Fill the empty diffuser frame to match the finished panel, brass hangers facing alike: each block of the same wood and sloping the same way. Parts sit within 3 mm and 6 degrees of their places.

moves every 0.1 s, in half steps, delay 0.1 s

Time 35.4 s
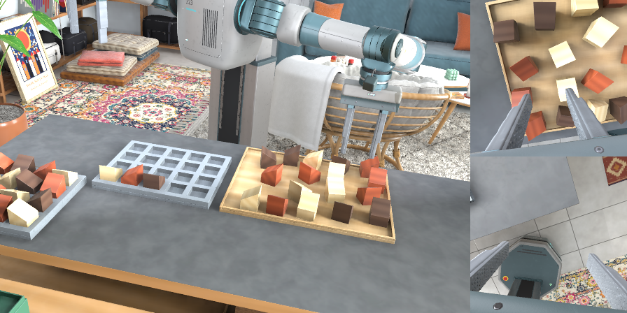C528 R400593599500600500423500564128e350545665 L587628503499600500403499525056e626582575

L582542511
L555534509
L529520505
hold
L504502502499500498500
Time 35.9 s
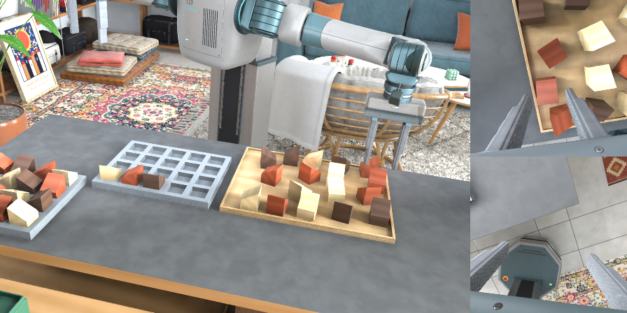C528 R400593599500600500423500564128e350545665 L601635505499600500403499525056e631585583

hold
hold
hold
L499510503500504500500
L499524503500506500500
L499546503
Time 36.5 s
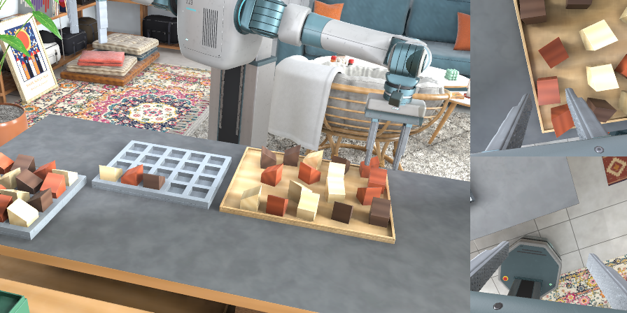C528 R400593599500600500423500564128e350545665 L601636505500600500403500526056e631585583

L499558503e503510508
L499556503
L499544503
hold
hold
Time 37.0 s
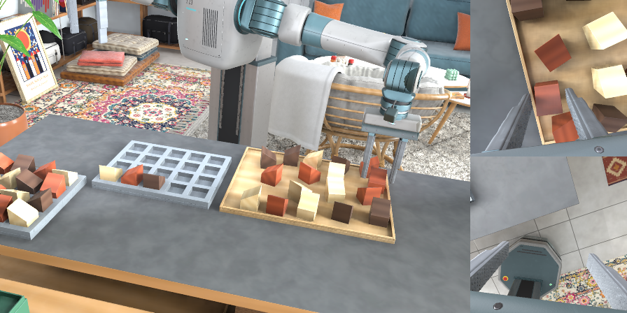C528 R400593599500600500423500564128e350545665 L601646505500600501404500528056e631586584

L499502503
hold
L501498502498500501471
hold
hold
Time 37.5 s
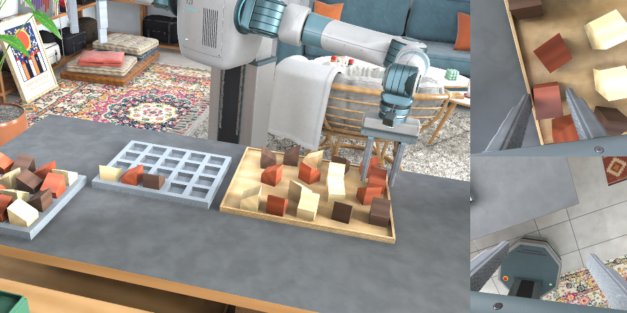C528 R400593599500600500423500564128e350545665 L601647505500600500404500528040e631586585

L499498503
hold
hold
L499480503
L499460503
L499422503
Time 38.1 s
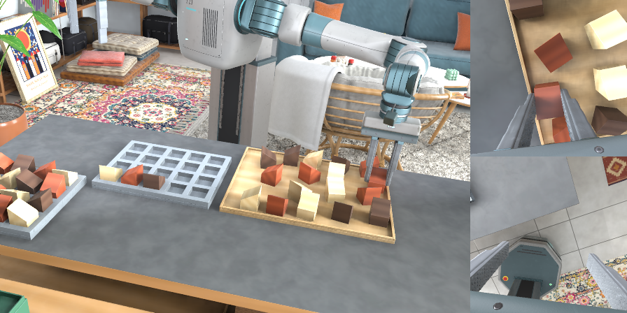C528 R400593599500600500423500564128e350545665 L601645505499600500404499528039e631586585

L494392501
L466382498
L433394494
L395424490
L369454487502498499500
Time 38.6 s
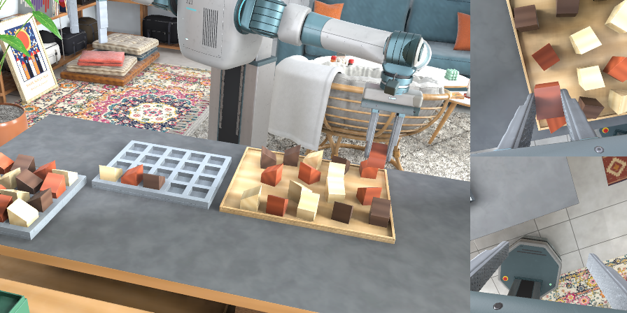C528 R400593599500600500423500564128e350545665 L594626504500600499404500528039e629582579

L354478484
L349490483500498500500
L347494484
L347496484500498500500
L347496484
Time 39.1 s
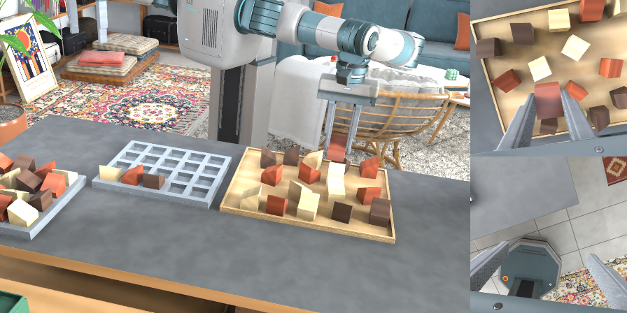C528 R400593599500600500423500564128e350545665 L565624500501600500404501527039e618576563

L347498484
L347498484499498503500
L346498482
L347496484499498503500
L346496482498498501500e391472422
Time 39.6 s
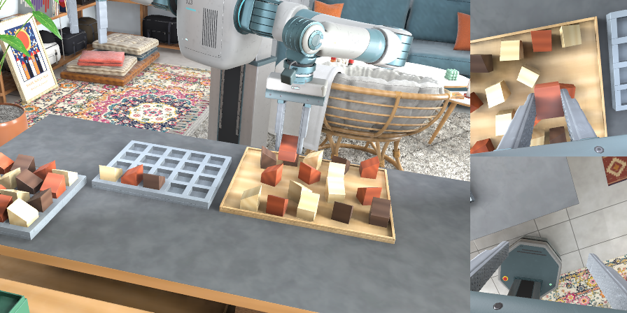C528 R400593599500600500423500564128e350545665 L538624496500600500403500525039e606572550

L345496485e387472427
L347498484498498501500e380470431
L347498484e376478436
L347500484498498501500e373482442
L347506484498498501500e366488447
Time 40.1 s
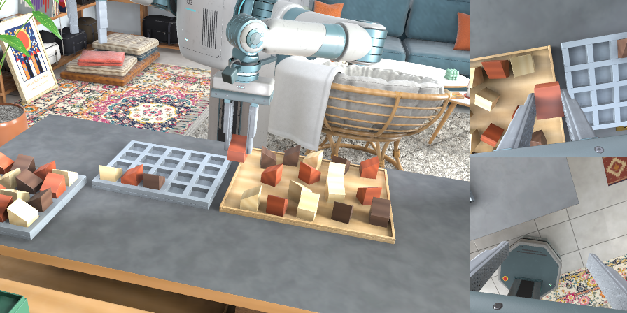C528 R400593599500600500423500564128e350545665 L509624492500600500403500524039e584567536

L351516484e366492454
L364526485498498501500
L384534487
L416534493498498501500
L443528495
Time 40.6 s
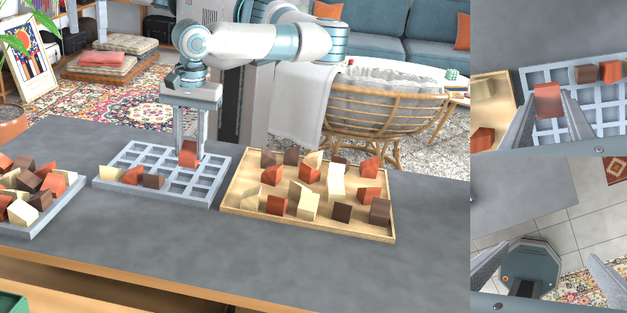C528 R400593599500600500423500564128e350545665 L482628488501600500403501523039e560565527

hold
L487506501
hold
hold
hold
L499510503
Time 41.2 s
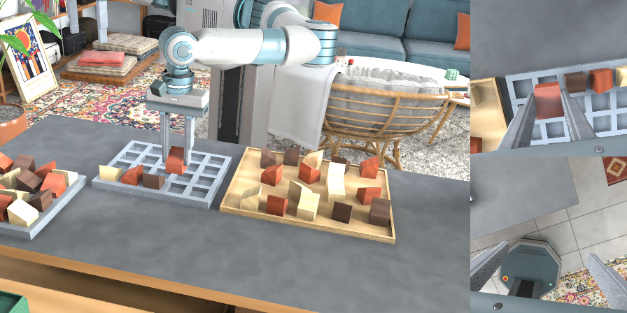C528 R400593599500600500423500564128e350545665 L477632488500600500403500522039e554567525

L499524503
L499546503
L499560503
L499558503
L501550502
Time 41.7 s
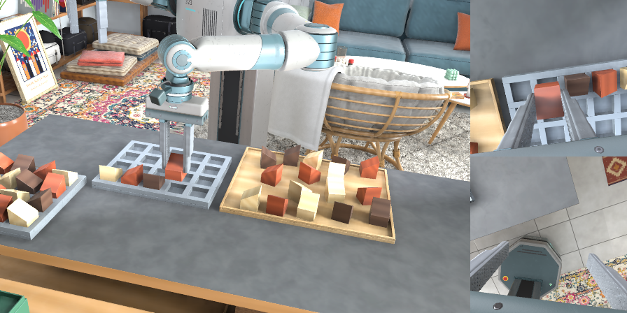C528 R400593599500600500423500564128e350545665 L476637488500600500403500522039e553569525

L502536503
L500528504
L500522504
L499516503
L499510503
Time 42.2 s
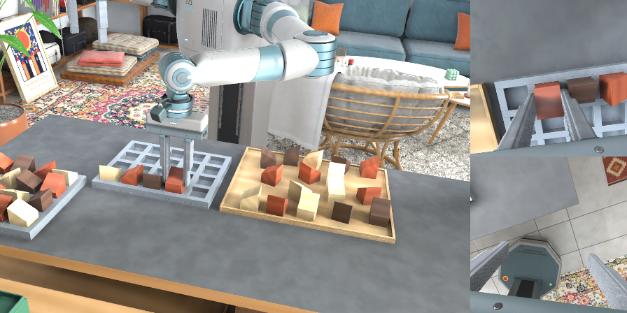C528 R400593599500600500423500564128e350545665 L477646488500600500403500522039e554573525

hold
hold
hold
L499500503500500500510
L499500503500500500504
hold
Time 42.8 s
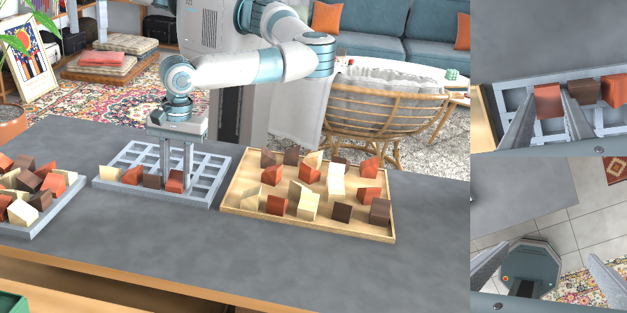C528 R400593599500600500423500564128e350545665 L477647488500600500403500522047e554574525

L499498503
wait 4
L501496502
hold
hold
Re499504498 L501480502e493488500
L499462503e496480500
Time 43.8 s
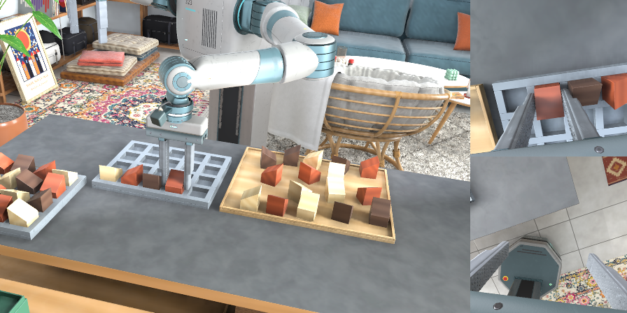C528 R400593599500600500423500564128e350545665 L477647488500600500403500522043e554574525

L499428503e493466500
L505400504
L533390503500498500500
L566398504500496500513
L605428506502494499500
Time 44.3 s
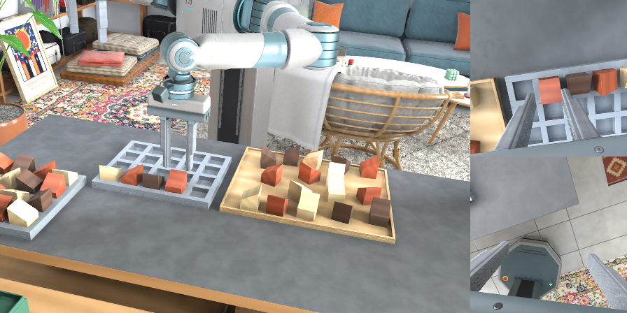C528 R400593599500600500423500564128e350545665 L480631488500600499402500522055e557567526

L626456507502492499500
L641478507502490499500
L645490507500490500500
L647496506500490500500
L648496507500490500500e609510550
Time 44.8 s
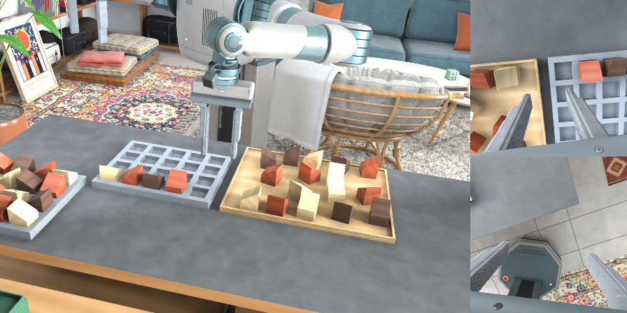C528 R400593599500600500423500564128e350545665 L506626489500600500401500516056e579567533

L648498507502490499500
L648496507502490499500
L646498508502490499500
L645498507499490498500
L646500508499490498500
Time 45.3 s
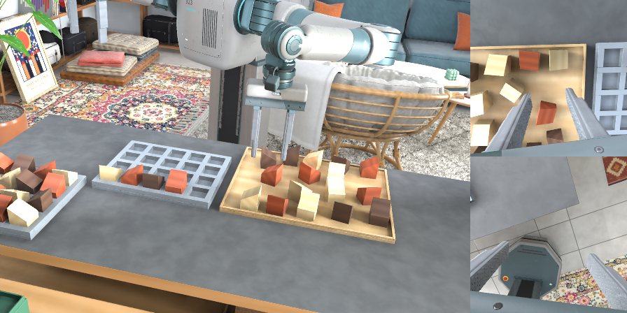C528 R400593599500600500423500564128e350545665 L535625490499600500400499509056e599570545

L648504507499490498500
L645514507500490500500
L641524507500490500500
L625534505502490499500
L605540506501490497500
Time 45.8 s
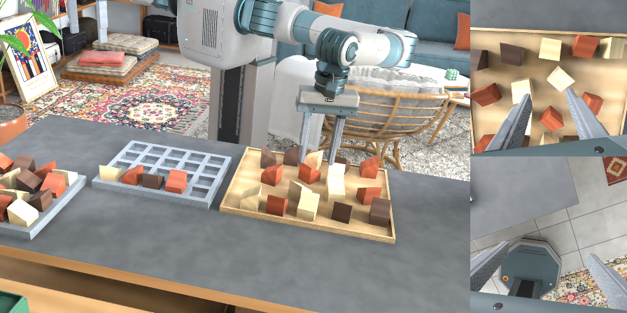C528 R400593599500600500423500564128e350545665 L560628491499600500400499503056e612574555

L576538505501492497500
L548532506499494498500
L525518503
hold
hold
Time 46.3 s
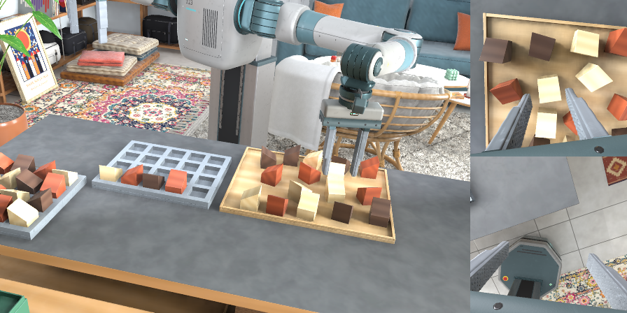C528 R400593599500600500423500564128e350545665 L572635491500600500400500499056e618576563

hold
hold
L497510499500498500500
L493524497
L493546497
L494560499
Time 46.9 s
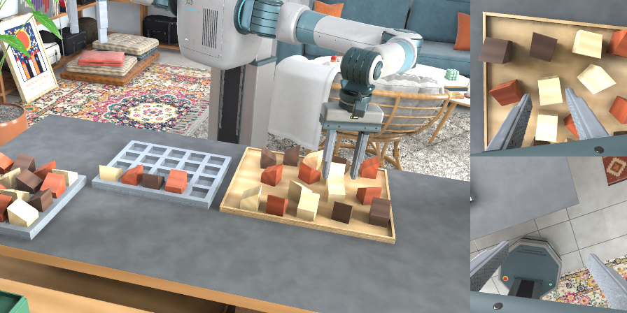C528 R400593599500600500423500564128e350545665 L572637490500600500400500498056e618576563

L498558501
L499546503
hold
hold
hold
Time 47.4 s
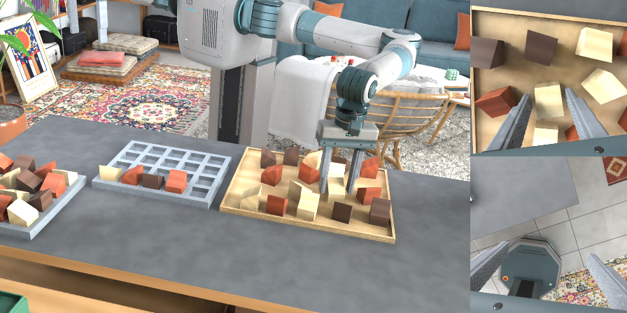C528 R400593599500600500423500564128e350545665 L572647490500600500400500498056e618576562

L499498503
L499498503500500500471
hold
hold
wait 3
L501480502
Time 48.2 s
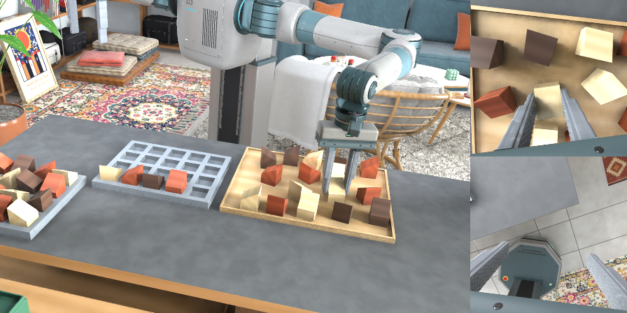C528 R400593599500600500423500564128e350545665 L572647490500600500400500498039e618576562

L501460502
L499422503
L495394503500496500500
L475386501500488500500
L449396501500476500500
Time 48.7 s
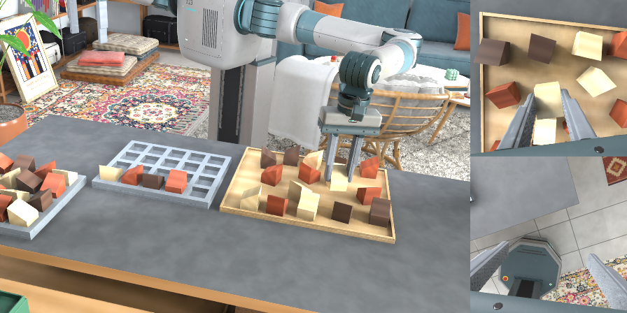C528 R400593599500600500423500564128e350545665 L571634490499600500400499496039e617576562

L416424498500464500500
L395452497500456500500
L379474495500450500500
Re501500497 L375488495500448500500e432478439
L370494496500446500500
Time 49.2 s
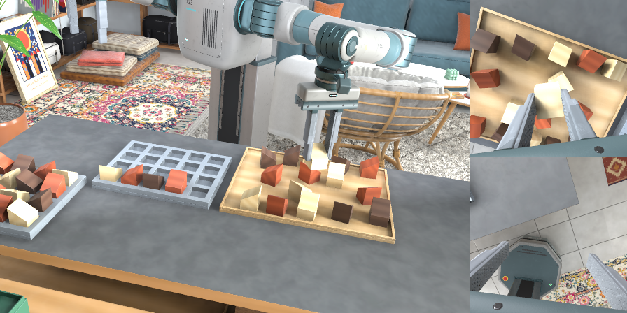C528 R400593599500600500423500564128e350545665 L555624489500600500404500471039e610573554

L370496496500446500500
L370496496500446500500
L371498497500446500500
L371498497498446501500
L370498496498446501500
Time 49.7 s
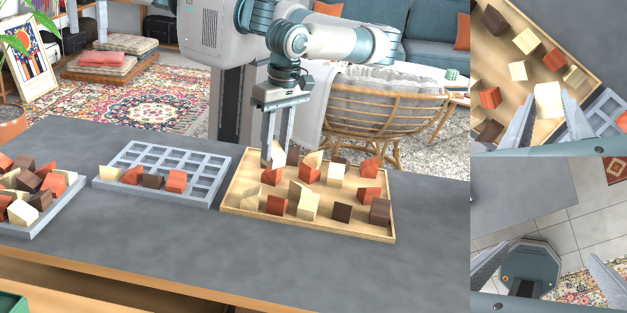C528 R400593599500600500423500564128e350545665 L527624487501600501423501436039e592569540

L370500496498446501500e407482452
L372504494498446501500
L376512497498446501500
L380520496498446501500
L397528498499448503500
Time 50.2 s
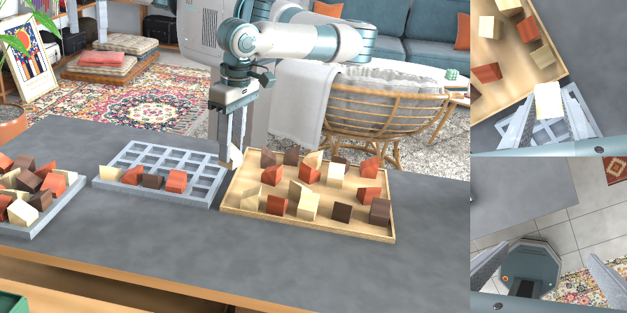C528 R400593599500600500423500564128e350544665 L503626485501600500451501413039e574566531

L415530499499450503500
L441528499498456501500
L461522501500466500500
hold
L490504504500490500500
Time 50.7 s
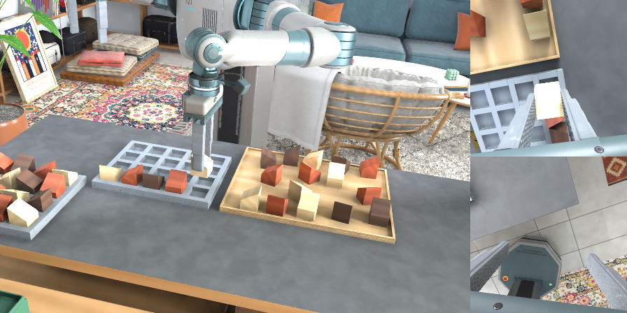C528 R400593599500600500423500564128e350544665 L490631485500600500476501403039e564568528

hold
hold
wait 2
L498508501
L498522501
L500544500e497514499
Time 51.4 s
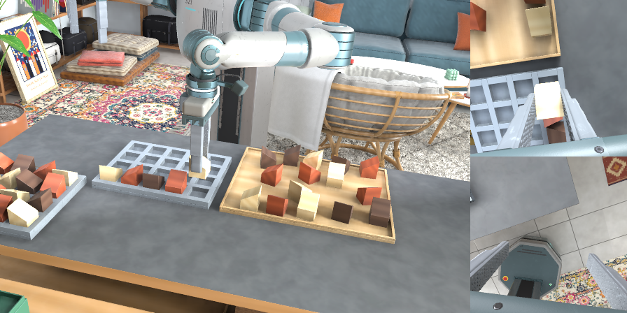C528 R400593599500600500423500564128e350544665 L490632485500600500478500402039e564568527

L501560502e493518497
L501560502498500501500
L499550503
L499536503
L499528503
